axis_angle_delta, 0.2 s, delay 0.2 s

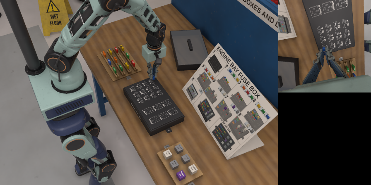R 416 -39 102, -1 1 -100, -100 -1 1, 8. Base. Camera -72 -873 1156, 28 56 -78, 89 -45 -1

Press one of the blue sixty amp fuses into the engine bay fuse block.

position: 0.0 0.0 -0.4; rotation: -0.65 -0.76 -0.01 0.5; gripper: 0.0
base: 0.0 0.0 0.0
